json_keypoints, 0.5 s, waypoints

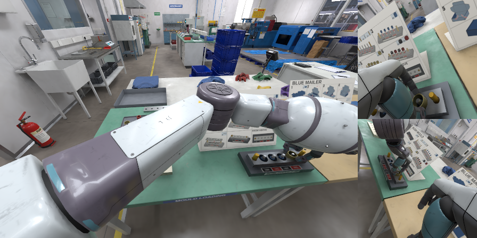R 776 -586 1034, 0 1 -100, 35 94 1, 45, tips 21 13 153, 21 103 155, 9 54 93. L 723 -287 918, 1 0 -100, -67 -74 -1, 18, tips 22 -32 153, 23 -84 155, 9 -56 79. Base. Head 26 39. Camera 221 37 1374, 70 33 -64, 43 -90 0
{"right": {"points": [776.6, -587.0, 1153.7, 765.1, -616.5, 1033.5, 787.7, -555.7, 1033.9], "thumb": [21.4, 13.1, 153.2], "index": [21.2, 103.0, 154.7], "middle": [8.6, 53.9, 92.8]}, "left": {"points": [721.4, -286.8, 1038.4, 709.9, -300.6, 918.2, 735.1, -272.5, 918.5], "thumb": [22.2, -31.8, 153.0], "index": [23.3, -84.0, 154.8], "middle": [8.6, -56.1, 78.7]}, "base": [0.0, 0.0, 0.000], "head": [0.447, 0.689]}

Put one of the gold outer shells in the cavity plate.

{"right": {"points": [776.9, -587.1, 1153.4, 765.4, -616.8, 1033.2, 788.1, -555.6, 1033.6], "thumb": [21.3, 12.9, 153.2], "index": [21.2, 102.6, 154.7], "middle": [8.6, 53.9, 92.9]}, "left": {"points": [717.0, -280.0, 1052.6, 700.7, -298.9, 932.3, 735.5, -260.2, 932.8], "thumb": [21.2, -19.9, 152.9], "index": [21.2, -94.4, 154.8], "middle": [8.6, -54.1, 86.7]}}
